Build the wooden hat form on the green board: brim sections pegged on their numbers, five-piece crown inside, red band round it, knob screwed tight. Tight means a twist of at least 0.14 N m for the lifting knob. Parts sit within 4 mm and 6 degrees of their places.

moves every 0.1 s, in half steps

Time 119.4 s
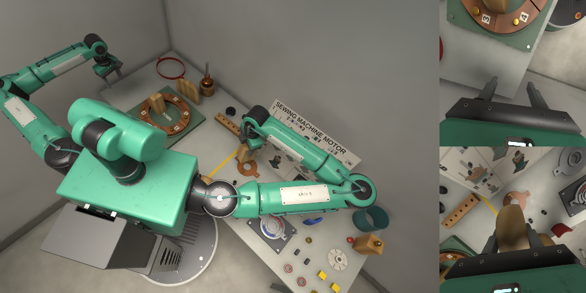C562 R536708363500600500530500405053e607659303 L377715455500600499443500418065e310666390

R391496571500538500500
R391496573500538500500
R391496573502538500500e433470651
R391498573502538502500e423474637
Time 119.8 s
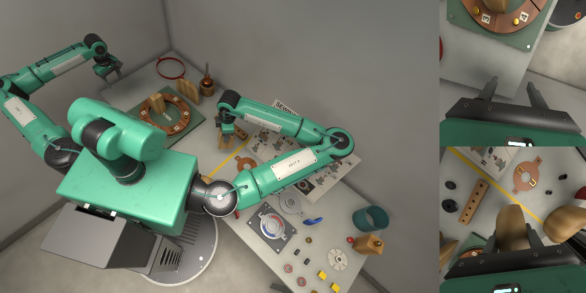C562 R513708379500600500502500400053e596653338 L376715455500600499443500418065e310666390

R393496574502538500500e414480628
R393496574502538500500e406484618
R393496574502538500500e402484606
R393498574502538502500e402488591
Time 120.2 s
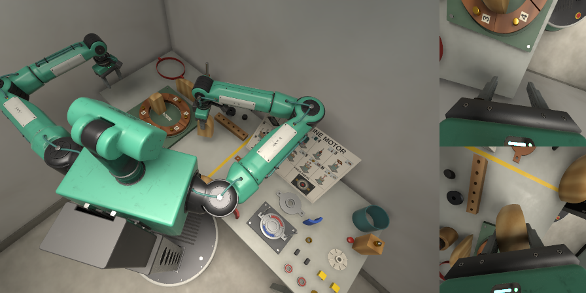C562 R490708395500600500475500403053e577649364 L376715455500600500443500418065e310666390

R393498574502538502500
R395496574502538500500
R395500574502538500500
R397520572502536500500
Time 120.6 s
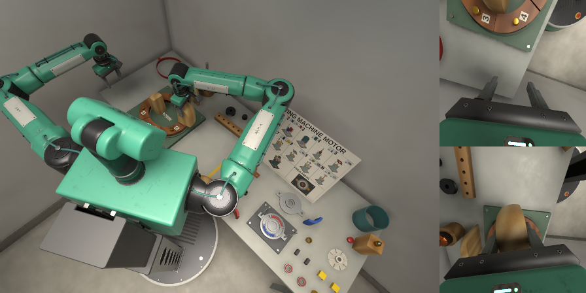C562 R467708411500600500449500414053e554647380 L376715455500600500443500418065e310666390

R404542569502534500500
R420558558502530500500
R440564545502524500500
R465550527502514502500
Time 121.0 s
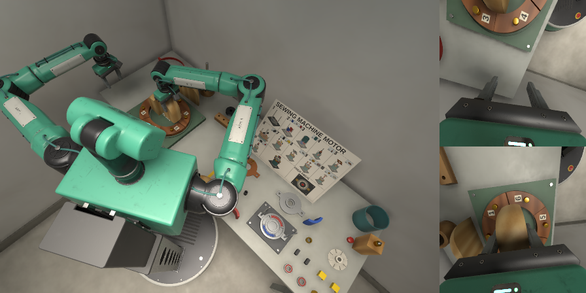C562 R449720423501600500432500427053e535654389 L376716455500600499443500418065e310666390

R483526516502508502500
R497508506
R502500502
hold
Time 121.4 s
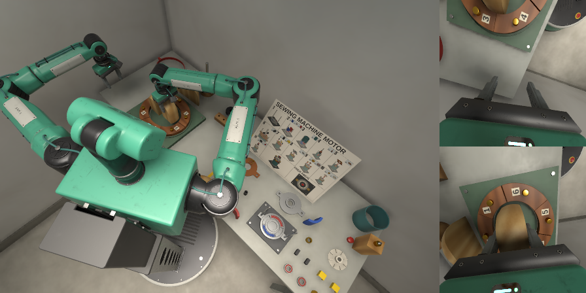C562 R446724426500600501429500429053e532657390 L376715455500600500443500418065e310666390

hold
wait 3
R503494496
hold
hold
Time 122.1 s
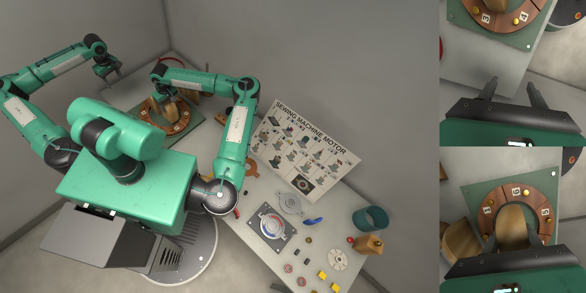C562 R446724426500600501429500429053e532656390 L376715455500600499443500418065e310666390

R502498498
hold
R501498496
R497500491500500498500
R497502491
R499504494
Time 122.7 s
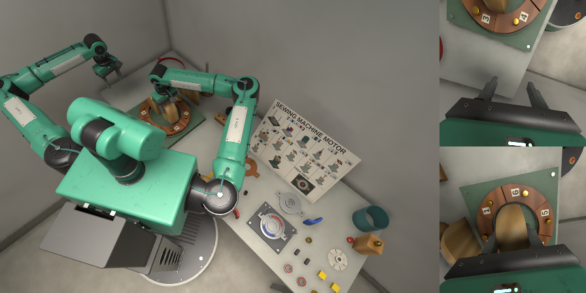C562 R446725425501600501429501429053e532657391 L376715455500600499443500418065e310666390

R501504496
R501506496
R501506496
R503506496
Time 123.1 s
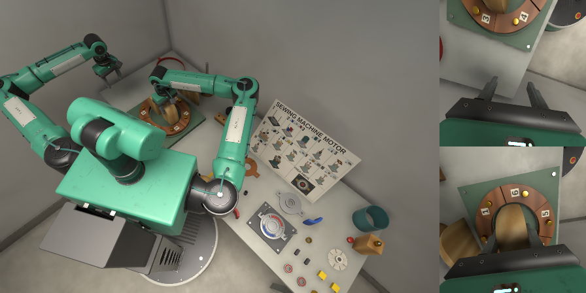C562 R446726425501600501429501429053e531658391 L376715455500600499443500418065e310666390

R503504496
R503506496
R503506496
R505506497e496500501
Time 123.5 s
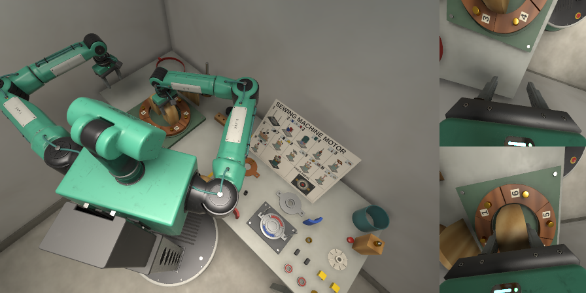C562 R446728425501600501429501429053e532658391 L376715455500600499443500418065e310666390

R505506495
R503506494
R503506494
R503506496
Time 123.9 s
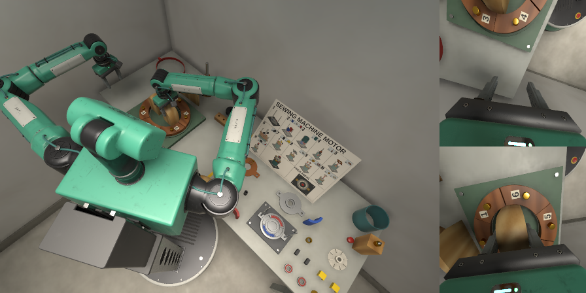C562 R447730424501600501429501429053e532659391 L376715455500600499443500418065e310666390

R503506496
R503506496
hold
R502500498
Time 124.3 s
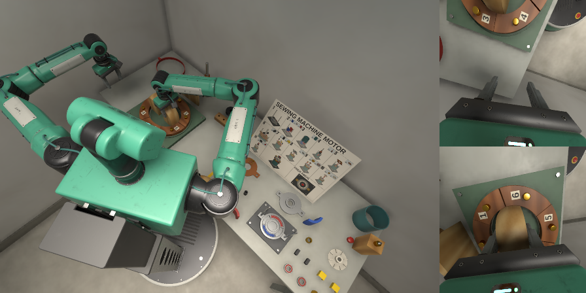C562 R447732424500600501429501429053e532659391 L376715455500600500443500418065e310666390

hold
hold
R500498498
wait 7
R500498498500500500515
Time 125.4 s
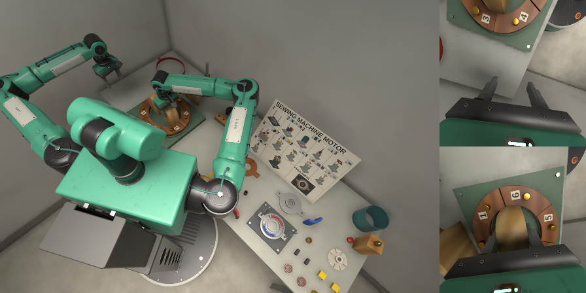C562 R447732424501600500429501429053e532659391 L376715455500600499443500418065e310666390

hold
hold
hold
R503494496
R503480496
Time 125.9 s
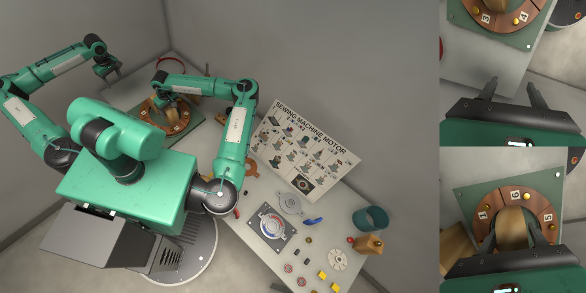C562 R447731424501600500429501429068e532659391 L376715455500600499443500418065e310666390

R502460498
R502436498
R504426501
R510446516
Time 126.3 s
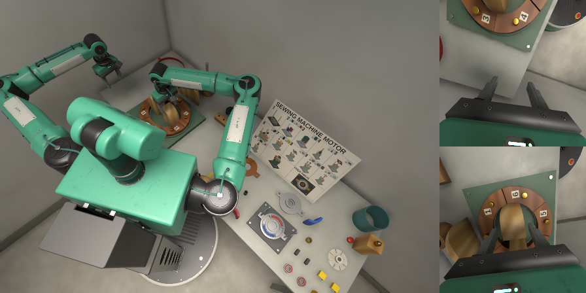C562 R447720424500600501429501429068e533653390 L376715455500600499443500418065e310666390

R518474537500498500500
R533490570500496500500
R547496599500496500500
R555498612500496500500
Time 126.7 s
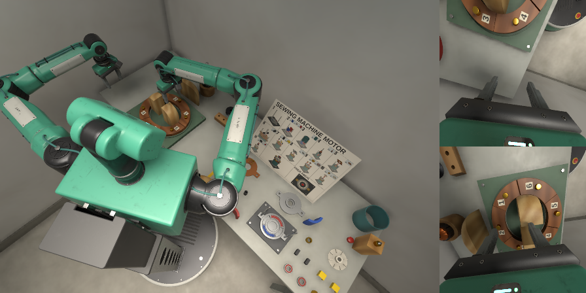C562 R453716438501600500431500428068e533654390 L376715455500600499443500418065e310666390

R554500616500496500500
R552508614502496500500
R549518607502496500500
R542524588502496500500
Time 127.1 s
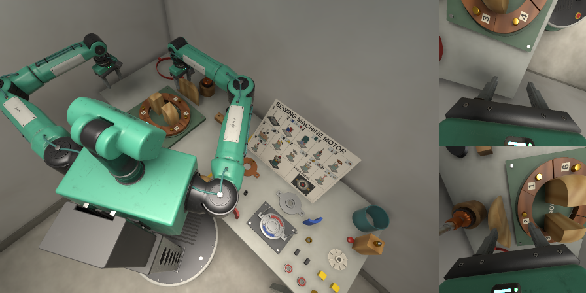C562 R465718462500600499433500426068e526658392 L376715455500600500443500418065e310666390

R532526566502496500500
R520518540
R511508520
R507502507
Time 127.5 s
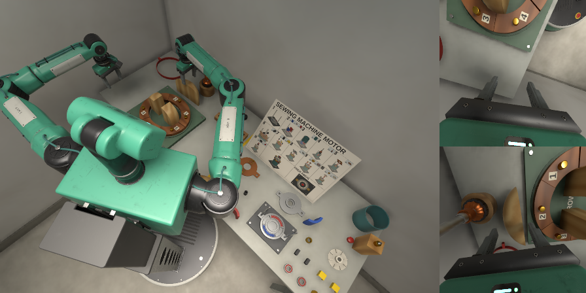C562 R470722473500600499434499425068e519662393 L376715455500600499443500418065e310666390

hold
hold
hold
hold
R499506496
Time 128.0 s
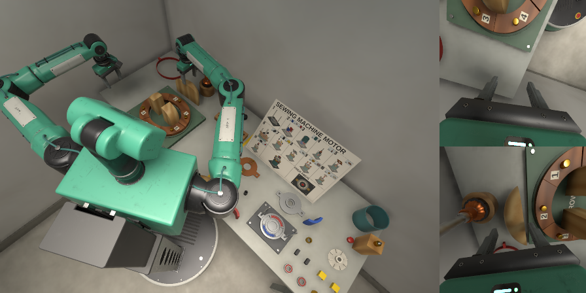C562 R470723473500600500434500425068e519662393 L376715455500600499443500418065e310666390

R496518497
R496540497502500498500
R501556496
R501564496
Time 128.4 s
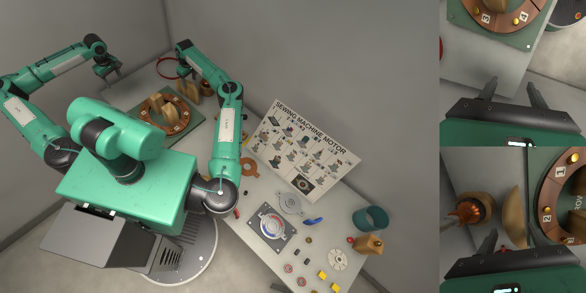C562 R469731473501600501434501425068e519666393 L376715455500600499443500418065e310666390

R502560498
R501546496
R503526496
R503510496
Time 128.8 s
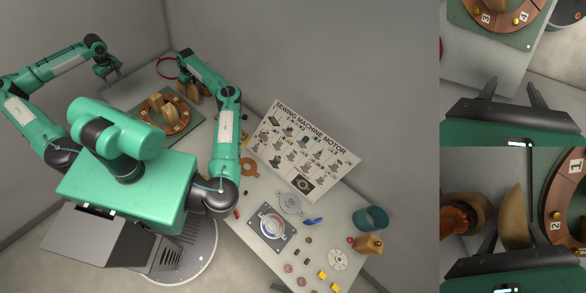C562 R469741473501600501434501425068e518672393 L376715455500600499443500418065e310666390

hold
hold
R500498498500500502460
R500498498500500502460
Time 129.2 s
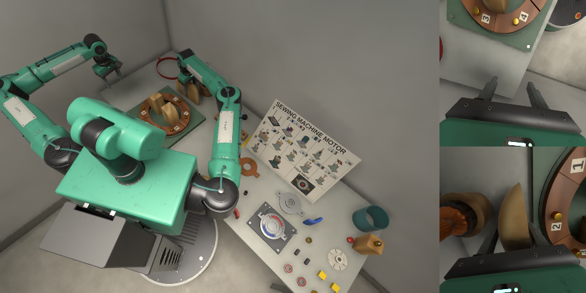C562 R469742473501600501434501425056e518672393 L376715455500600500443500418065e310666390

R503498496500500500460
R503498496500500500490
R501494496500500500490
R499478494500500500490
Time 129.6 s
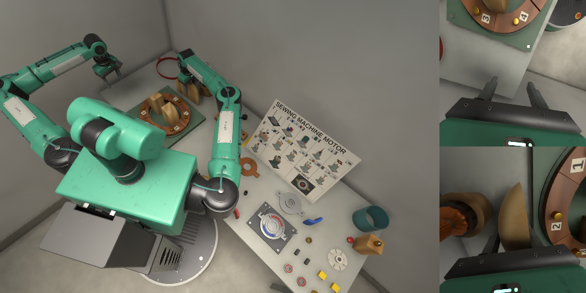C562 R469742473500600501434501425052e518672393 L376715455500600499443500418065e310666390

R496456489
R482424471500502500500
R466402450
R452410431500504500500
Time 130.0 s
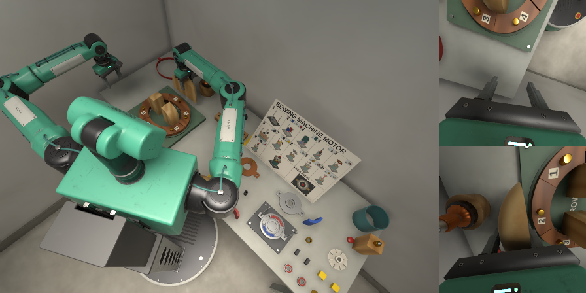C562 R465728468501600501433501425052e522664393 L376715455500600499443500418065e310666390

R446436420500506500500
R445470416498506502500
R448494421498504502500
R456524434500504502500e498506502
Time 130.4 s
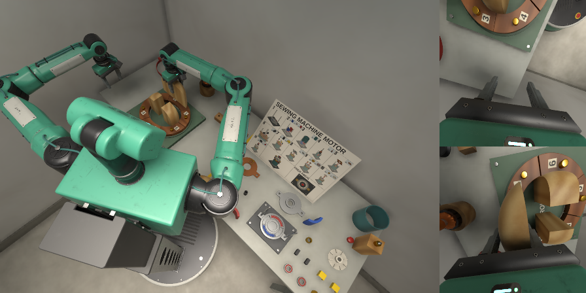C562 R454721452500600501431501428052e526658392 L376715455500600499443500418065e310666390

R466542450e489514504
R479540466498502500500
R487524480
R495508491
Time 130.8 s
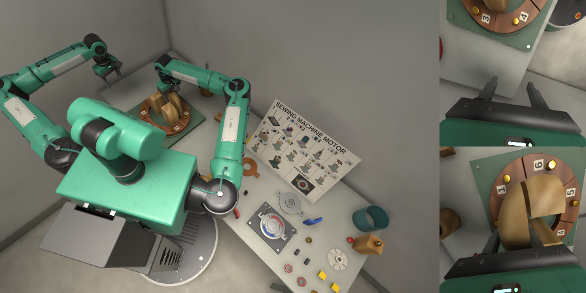C562 R448729445501600500429500429052e524661392 L376716455500600499443500418065e310666390

hold
hold
hold
R503496496
R505498497
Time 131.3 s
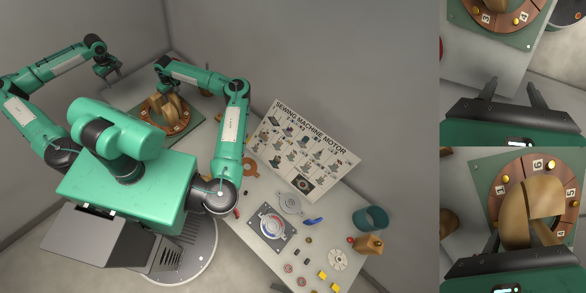C562 R448729444500600500429500429052e524661392 L376715455500600499443500418065e310666390

R503500494
R499500492
R495498491
R493496491
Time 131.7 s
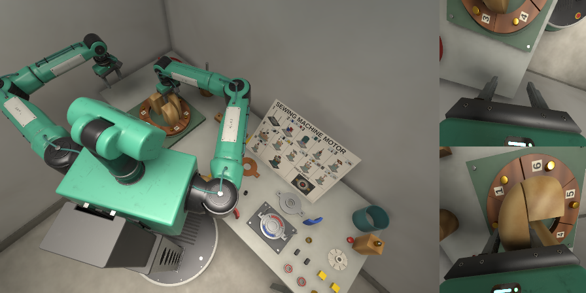C562 R447730443500600500429500429052e525661392 L376715455500600499443500418065e310666390

R495498491
R499502494
R501506496
R500508498
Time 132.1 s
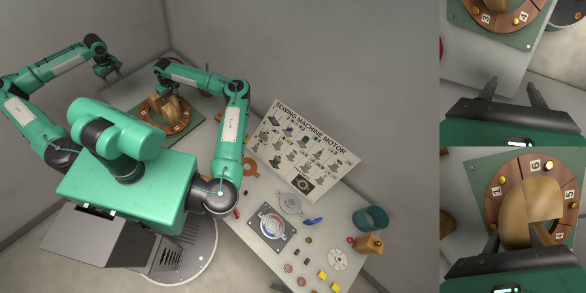C562 R447731443500600500429500429052e524662392 L376715455500600499443500418065e310666390

R502508498
R502506498
R502504498
R502504498
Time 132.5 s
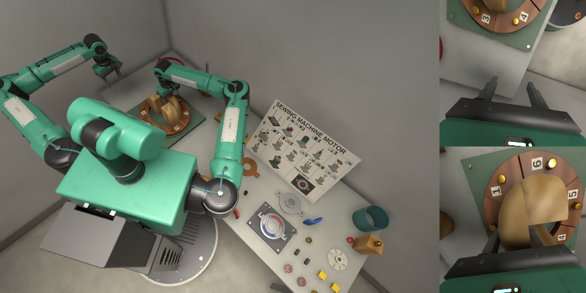C562 R447734443500600500429500429052e524663393 L376715455500600499443500418065e310666390

R502506498
R502506498
R503506496
R501504496
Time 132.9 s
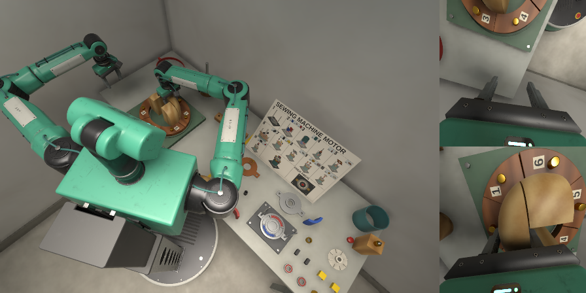C562 R447736443500600500429500429052e524664393 L376715455500600499443500418065e310666390

R500502498
R500502498
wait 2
R503498496
hold
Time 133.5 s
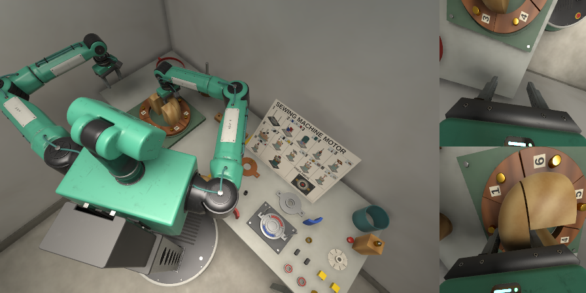C562 R447737443500600500429501429052e524665393 L376715455500600499443500418065e310666390

hold
R502500498500500500513
hold
hold
hold
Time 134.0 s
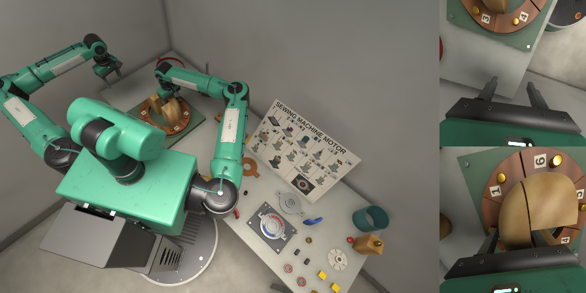C562 R447737443501600500430501429065e524665393 L376715455500600499443500418065e310666390

R501486496
R501466496
R500432498
R500398498
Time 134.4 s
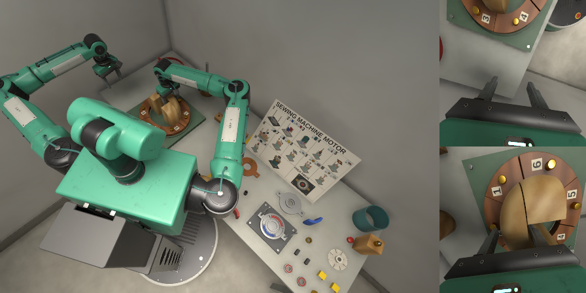C562 R447730443500600500429501429065e524661392 L376716455500600499443500418065e310666390

R503392496
R503416496
R502452498
R500480498
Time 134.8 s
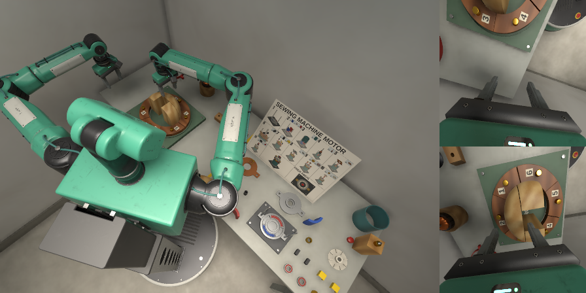C562 R447712443500600501429500429065e525652391 L376715455500600500443500418065e310666390

hold
hold
hold
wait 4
B498498497
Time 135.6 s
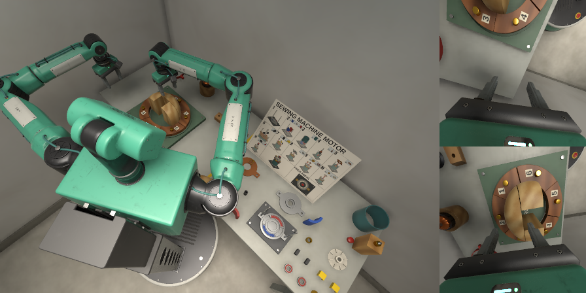C562 R447712443500600500429500429065e525652391 L376715455500600499443500418065e310666390

B491494486
B480488472
B469482457
B461477446
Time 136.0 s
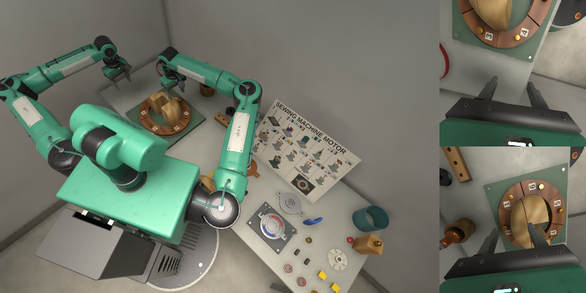C562 R461712434501600500424500435065e535652376 L391716451500600499437500423065e320666391

B454473436
B449471430
B447470426
B448471427
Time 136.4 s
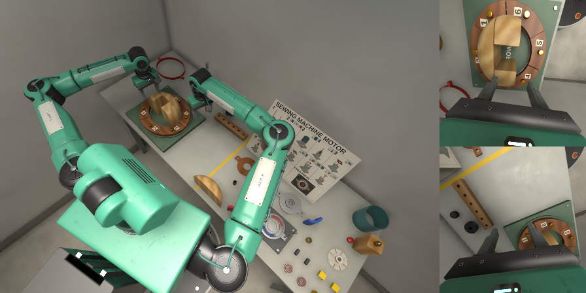C562 R494712403500600500413500451065e555652332 L429715434500600499422500437065e347666391

B450472430
B455474437
B462477446
B471483458
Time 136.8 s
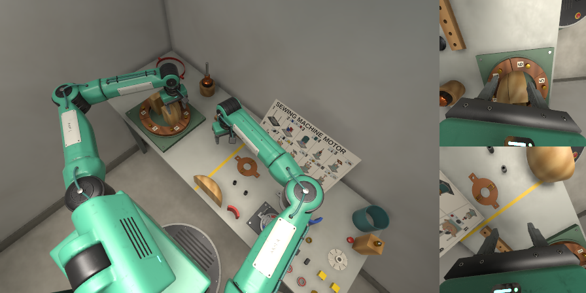C562 R519712369500600500405500469065e565652289 L461715412500600500412500453065e372666385

B481489473
B492495488
hold
hold
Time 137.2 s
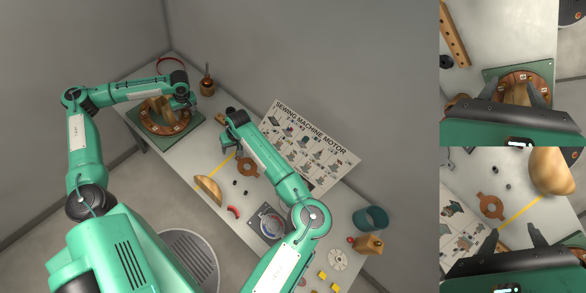C562 R524712360500600500404500473065e566652277 L468715406500600500410500457065e379666383

hold
hold
R515496482500498500469 L506496477500498500503
R535500473500496500500 L517502458500494500500
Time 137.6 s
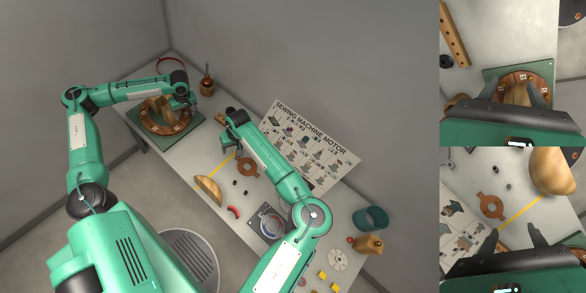C562 R525712360501600500404501473064e567652276 L469715405500600499410500457068e379666383

R564502458500492500500 L532506426500490500500
R589500439500488500500 L543508396500488500500
R605498428500486500500 L550508376500486500500
R608498424500484500500 L553508373500484500500e556500519
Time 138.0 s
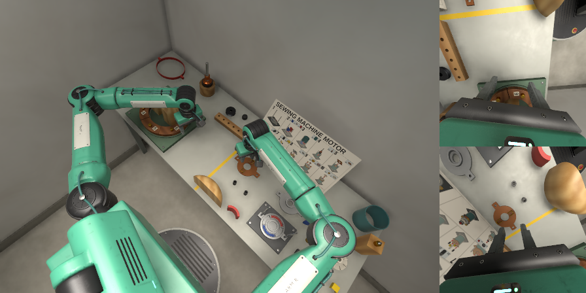C562 R542712348501600500406501465034e580652263 L477718385500600500414500449068e385668385

R608500424500484500500 L553510373500484500500e568498519
R607502426500484500500 L551510373500484500500e578500519
R609500427500486500500 L551510373500484500500
R610500425500486500500 L553508373500484500500
